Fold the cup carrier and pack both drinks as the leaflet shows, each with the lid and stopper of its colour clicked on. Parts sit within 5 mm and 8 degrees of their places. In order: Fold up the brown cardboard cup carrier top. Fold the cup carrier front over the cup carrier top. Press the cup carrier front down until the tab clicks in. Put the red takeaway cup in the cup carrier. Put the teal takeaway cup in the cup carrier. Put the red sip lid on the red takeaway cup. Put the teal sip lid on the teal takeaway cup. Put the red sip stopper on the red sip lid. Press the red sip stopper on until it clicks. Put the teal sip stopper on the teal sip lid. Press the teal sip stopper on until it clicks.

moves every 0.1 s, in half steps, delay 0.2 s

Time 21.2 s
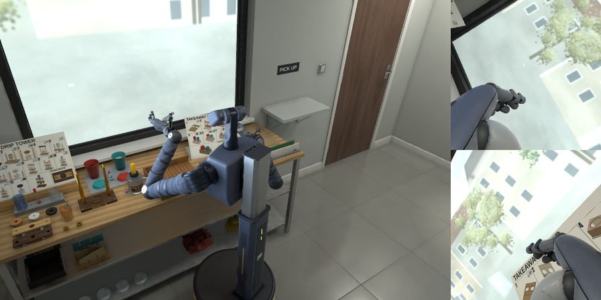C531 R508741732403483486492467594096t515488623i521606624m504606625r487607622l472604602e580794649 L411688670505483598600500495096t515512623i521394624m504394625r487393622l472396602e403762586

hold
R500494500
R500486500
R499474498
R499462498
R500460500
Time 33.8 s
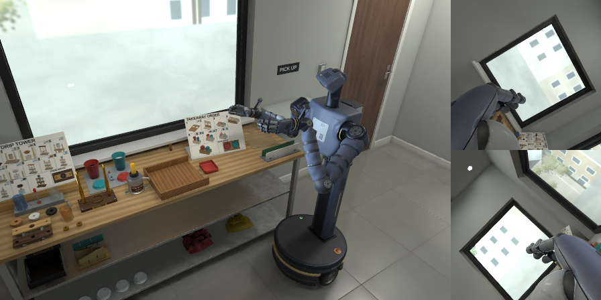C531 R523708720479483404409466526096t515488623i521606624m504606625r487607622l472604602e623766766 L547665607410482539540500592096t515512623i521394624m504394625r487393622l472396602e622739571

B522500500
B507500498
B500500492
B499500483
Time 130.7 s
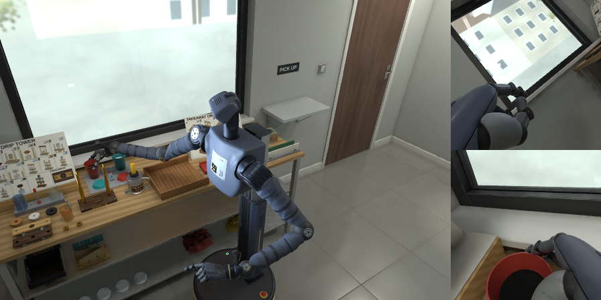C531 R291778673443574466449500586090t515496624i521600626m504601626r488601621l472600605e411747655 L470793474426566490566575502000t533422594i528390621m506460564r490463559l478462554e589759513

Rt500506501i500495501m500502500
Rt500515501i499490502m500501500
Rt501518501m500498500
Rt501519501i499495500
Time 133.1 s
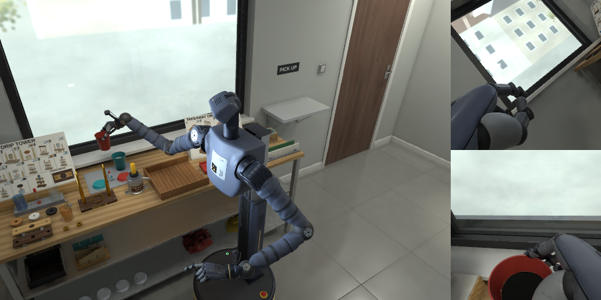C531 R314731684438574475462500593075t514505625i520596627m504594626r488593621l472594608e419744669 L470793474426566490566575502000t533422594i528390621m506460564r490463559l478462554e589759513

R503492501
hold
R502496499
hold
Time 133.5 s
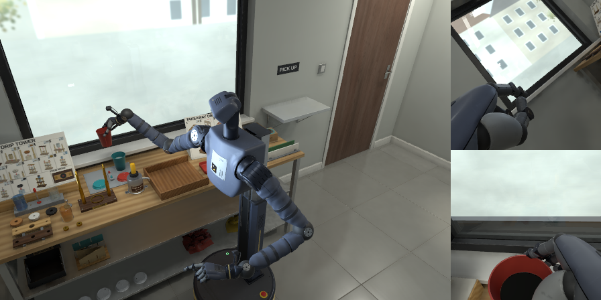C531 R317726685438574475463500593075t514505625i520596627m504594626r488593621l472594608e418743670 L470793474426566490566575502000t533422594i528390621m506460564r490463559l478462554e589759513

R502498499500502500500
B496500494
R500498500 B488500484
B479501471
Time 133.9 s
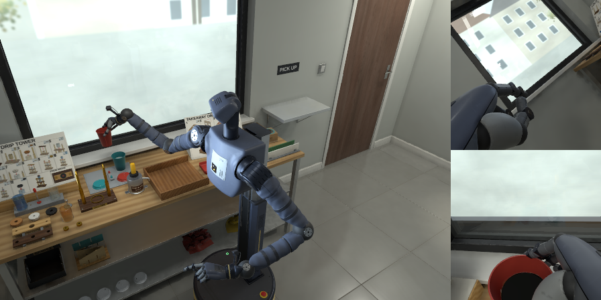C531 R317726685438574476463500593075t514505625i520596627m504594626r488593621l472594608e418743670 L470793474426566490566575502000t533422594i528390621m506460564r490463559l478462554e589759513

R510494509498500501500 L504496505 B471501459
B464502450
R506496504 B458502442
B453503434
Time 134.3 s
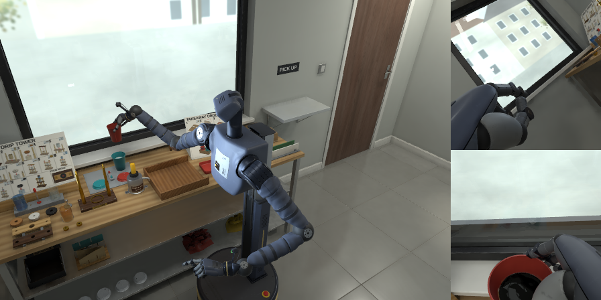C531 R332726705436575481471500596075t514505625i520596627m504594626r488593621l472594608e432742682 L467793483425566496566575497000t533422594i528390621m506460564r490463559l478462554e589759512

R504496500 L502500499 B448503429
R507496502 L503498501 B445504425
B444504423
B445504423
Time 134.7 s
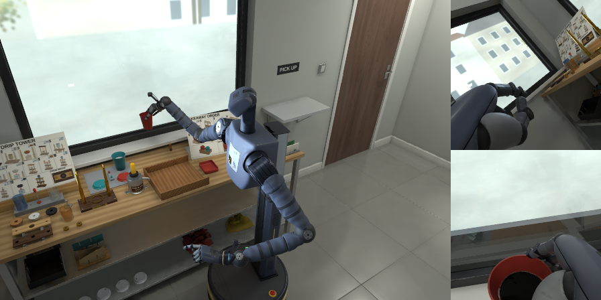C531 R376726750434575493490500600075t514505625i520596627m504594626r488593621l472594608e469742707 L465793505426566510564575484000t533422594i528390621m506460564r490463559l478462554e591759509

B446504427
L499502496 B449504430
Rt503511501i500498500 B453503436
B458503444
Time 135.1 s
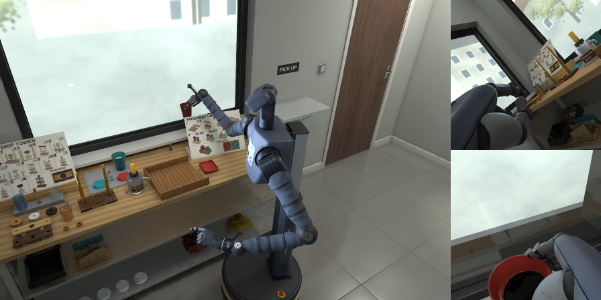C531 R440726790434574509514500599075t514505625i520596627m504594626r488593621l472594608e520743726 L469793531430566527559575469000t533422594i528390621m506460564r490463559l478462554e592759506

R496498495t503513500i500497499m500499499r500499500l500501500e506496504 B465502453
B472502463
R492498496 L497502497 B480501474
Rt501509499i500492500m500495500r500497500l500497501 B489501485
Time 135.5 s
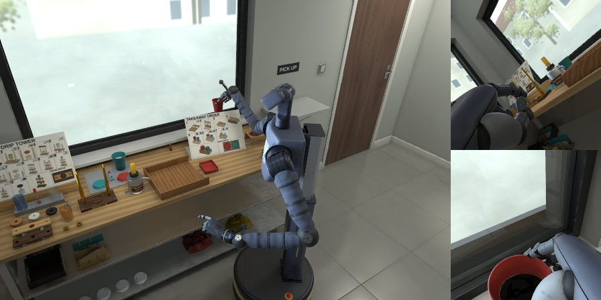C531 R494726810436574521531501595074t515506625i520597627m504593625r488593621l472594608e561742733 L476793550436566539552575459000t533422594i528390621m506460564r490463559l478462554e592759503

R490500497i500491500m500493500 L499502496
Rt501509499i500491500r500497500l500496501
Rt501512499m500494500r500497500l500497501
Rt501514499i501493500m500494500r500497500
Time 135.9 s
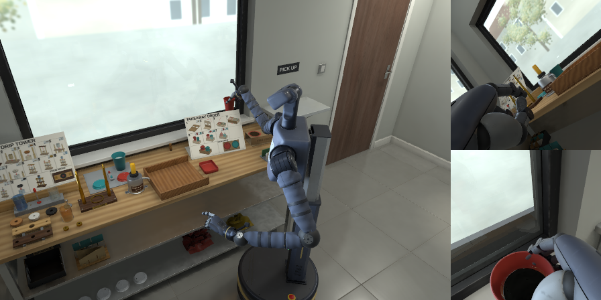C531 R509726813437574524536500593069t515509625i520594626m504593625r488590621l472592608e574742734 L479793554438566542550575457000t533422594i528390621m506460564r490463559l478462554e593759502

R506496500l500498501
hold
Ri500491501r500498500
Rt500512499i500492501l500499500
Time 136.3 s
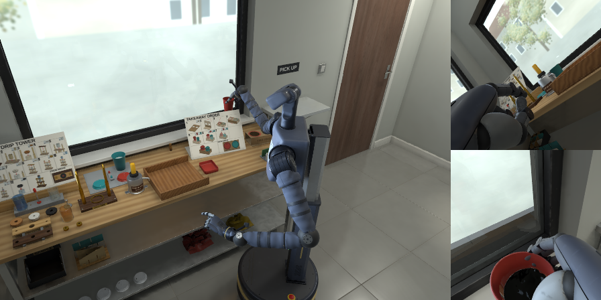C531 R508726813438574524536500593068t515509625i521592625m504592625r488588621l472589609e573742734 L479793554438566543550575457000t533422594i528390621m506460564r490463559l478462554e592759502

Rt500511499i500493501m500495500
hold
Rt501511499m500496500
Rt502510500i500495500
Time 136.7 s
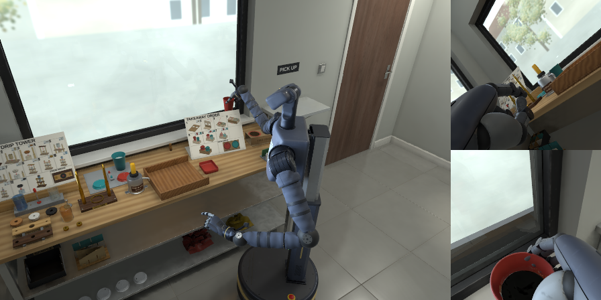C531 R508726813438574524536500593067t515509624i521591625m504591625r488587621l473587610e574742734 L478793555438566543550575457000t533422594i528390621m506460564r490463559l478462554e592759502

Rt502509500
Rm500497500
Rt501508500i500496501
hold
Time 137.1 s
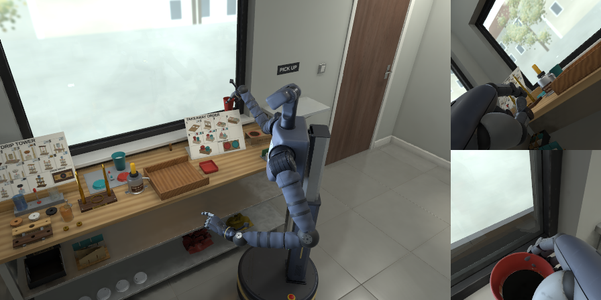C531 R509726813438574524536500593068t515508624i521592625m504591625r488587621l472587609e574742734 L478793555438566543550575457000t533422594i528390621m506460564r490463559l478462554e592759502

hold
Rt501513499i500493500m500496500
Rt501516499i500492500m500495500
R507492506
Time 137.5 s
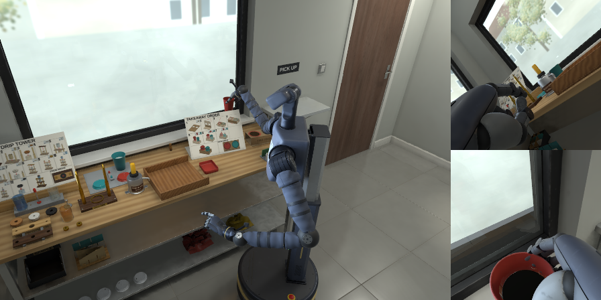C531 R509726813438574524536500593069t515508624i521592626m504591625r488587621l472587609e574742734 L478793555438566543550575457000t533422594i528390621m506460564r490463559l478462554e592759502

R514484514500502500500t501514499
R529478519500506500500t501513500i500493501
R544476522500508500500t501511500i500494501m500496500
R566482518500510500500t501509500i500495501
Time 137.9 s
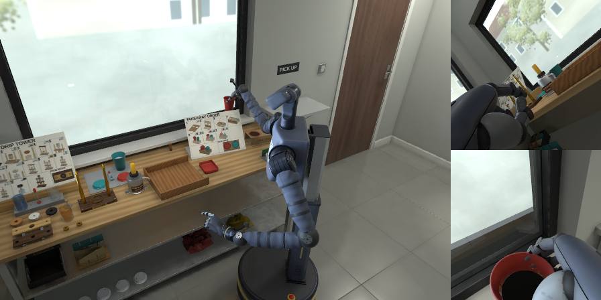C531 R510725815438575524537500593067t515509624i521591625m504591625r488587621l472587609e574741734 L478793554438566543550575457000t533422594i528390621m506460564r490463559l478462554e592759502

R582490508500512500500t501511499i500494500
R589508492500512500500t501514499i500492500m500495500
R592526476500512500500t501515499r500498500
R587546465500512500500t501514499e534562455
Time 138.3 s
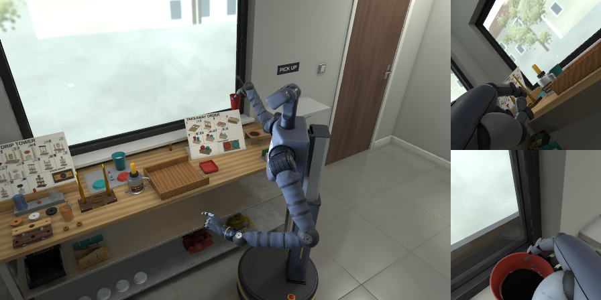C531 R523721819440574529544501590068t515508625i521592626m504591625r488587621l472587609e577741735 L478793555438566543550575457000t533422594i528390621m506460564r490463559l478462554e592759502

R580558457499512498500t501512499i500494500e537566445
R572568452501512497500t501511500m500496500r500499500e532570437
R563576451500512500500t501509500i500495501e528570427
R554582450500514500500t500508500i501496501m500497500e526564422
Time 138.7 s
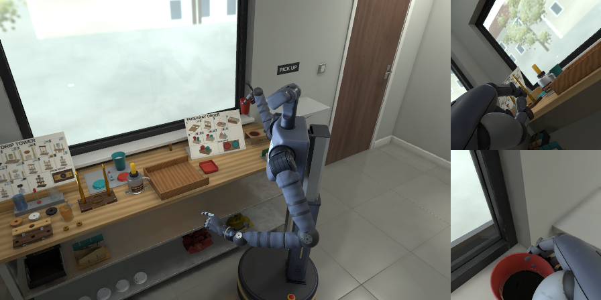C531 R542730812442574534551501586067t515509624i521591625m504591626r488586621l472587609e584754725 L478793554438566543550575457000t533422594i528390621m506460564r490463559l478462554e592759502

R546584451500512500500t500507500e524558416
R537576456499510498500t501511499i500494500e521548424
R527564464499508498500t501515499i500493500m500496499e514534435
R518546474500506500500t502516499m500495499e508522452
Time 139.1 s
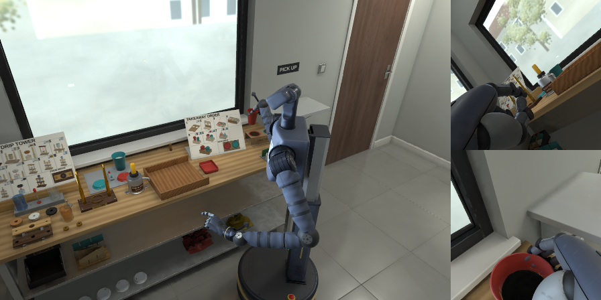C531 R555748802446574540559500581068t515508625i521592626m504591626r488586621l472587609e590768708 L478793554438566543550575457000t533422594i528390621m506460564r490463559l478462554e592759502

R511530483500504500500t501514499e505514468
R505514492t501513500m500496500e503506486
Rt501511500i500494501
Rt501509500i500495501m500497500
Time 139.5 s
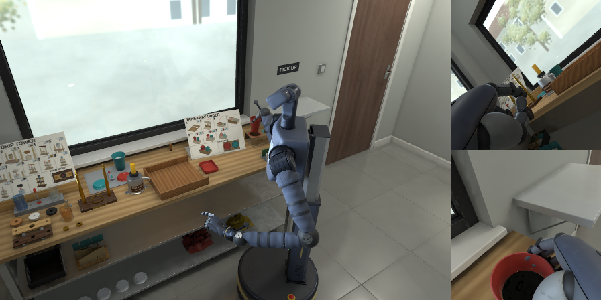C531 R559759796448574542563500577067t515509624i521591625m504591625r488586621l472587609e592774697 L478793554438566543550575457000t533422594i528390621m506460564r490463559l478462554e592759502

hold
Rt501513499i500493500m500496500
Rt501515499i500492500m500495500
hold
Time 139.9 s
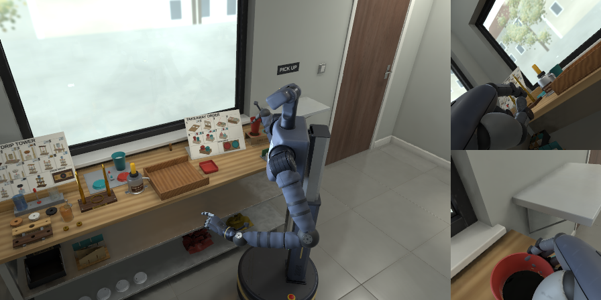C531 R559759796448575542563500577068t515508625i521592626m504591625r488586621l472587609e592774697 L478793554438566543550575457000t533422594i528390621m506460564r490463559l478462554e592759502

hold
Rt501513499i500493500
Rt501512499i500494500
Rt501510500i500495501m501496500
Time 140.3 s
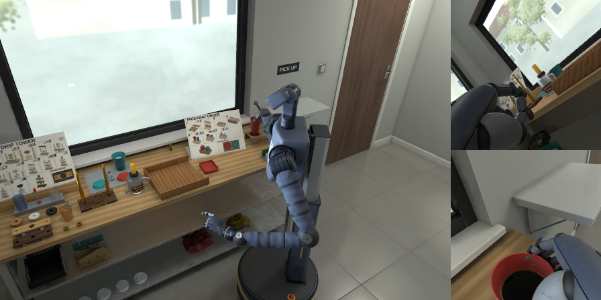C531 R559759796448575542563500577067t515509625i521591625m504591625r488586621l472587609e592774697 L478793554438566543550575457000t533422594i528390621m506460564r490463559l478462554e592759502

R500500500498500501500t501508500i500496501m501497500
R500504500496500501500t501507500
R499508498494500500500t501510499i500495500
R497512499492500501500t502515499i500493500m500495499
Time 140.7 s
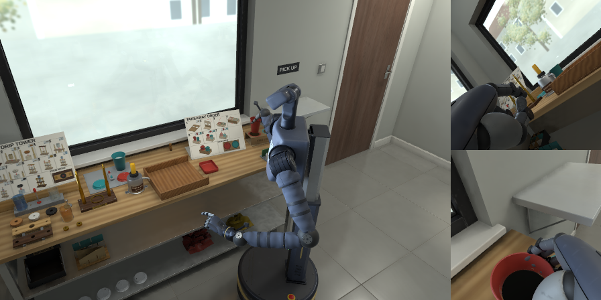C531 R559759796448575542563501577068t515508625i521592626m504591626r488586621l472587609e592774697 L478793554438566543550575457000t533422594i528390621m506460564r490463559l478462554e592759502

R497526499492500501500i500492500
R499542498t501514499i500493500
R501552497t501512500i500494501m500496500
R502554499t501510500i500495501m500497500
